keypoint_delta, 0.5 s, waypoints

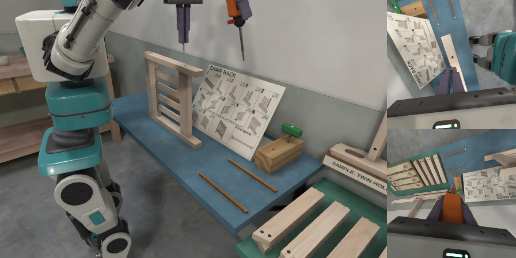R 119 44 667, 43 90 3, -25 8 96, 42. L -36 151 949, -1 100 1, -88 -1 -47, 8. Base. Camera 563, 0 49 87, 100 -1 0

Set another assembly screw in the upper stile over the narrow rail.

R499499500498501510503499491 L505519472510500504495500496
